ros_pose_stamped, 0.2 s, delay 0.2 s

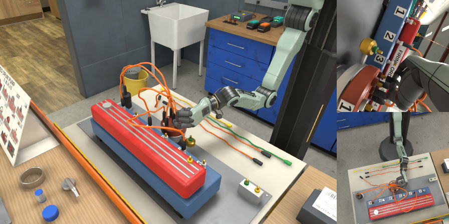R 753 194 966, 84 -48 -25, 50 86 3, 0, tips 24 43 126, 24 71 131, 8 54 75, -14 52 68. Base. Camera 982 1008 1618, -20 -78 -59, -97 25 -1
pose: {position: {x: 0.7530, y: 0.1940, z: 0.9657}, orientation: {x: 0.216, y: 0.760, z: -0.147, w: 0.595}}
gripper: {position: 0.0002}
thumb: {thumb_x: 0.0241, thumb_y: 0.0434, thumb_z: 0.1258}
index: {index_x: 0.0241, index_y: 0.0714, index_z: 0.1311}
middle: {middle_x: 0.0084, middle_y: 0.0541, middle_z: 0.0754}
ring: {ring_x: -0.0136, ring_y: 0.0519, ring_z: 0.0679}
base: {forward: 0.0000, left: 0.0000, turn_left: 0.000}

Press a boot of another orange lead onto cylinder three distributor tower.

pose: {position: {x: 0.7538, y: 0.1941, z: 0.9550}, orientation: {x: 0.210, y: 0.755, z: -0.138, w: 0.606}}
gripper: {position: 0.0000}
thumb: {thumb_x: 0.0268, thumb_y: 0.0691, thumb_z: 0.1099}
index: {index_x: 0.0310, index_y: 0.0401, index_z: 0.1088}
middle: {middle_x: 0.0084, middle_y: 0.0533, middle_z: 0.0758}
ring: {ring_x: -0.0136, ring_y: 0.0520, ring_z: 0.0679}
